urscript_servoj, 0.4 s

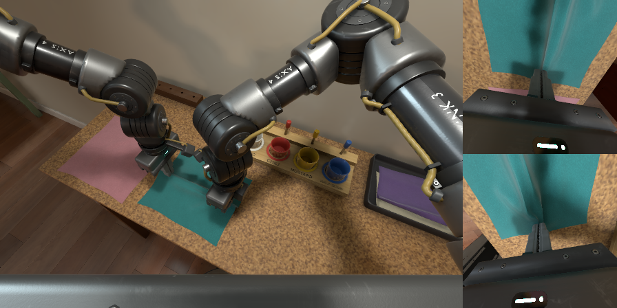R joints 96 -7 -112 116 -67 -5 149, 346 9 887, 0 0 -100, 88 -47 0, 2. L joints 102 22 -125 118 -58 -4 63, 437 179 885, 0 0 -100, -88 48 0, 2. Torso joints 756. Base. Head 0 56. Camera 122 0 1439, 56 0 -83, 0 -100 0
servoj([1.6678, -0.1277, -1.9551, 2.0237, -1.1689, -0.0871, 2.6085]) # right
rq_move(251) # right
servoj([1.7735, 0.3797, -2.1818, 2.0621, -1.0094, -0.0685, 1.1026]) # left
rq_move(251) # left
set_torso([0.756])
set_base([0.000, 0.000, 0.0000])
set_head([0.0012, 0.9782])

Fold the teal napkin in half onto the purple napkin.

servoj([1.7397, -0.1172, -1.9035, 2.0687, -1.1818, -0.0170, 2.6462]) # right
rq_move(255) # right
servoj([1.8489, 0.3908, -2.1562, 2.1034, -1.0356, -0.0041, 1.1342]) # left
set_torso([0.758])
set_head([0.0024, 0.9778])
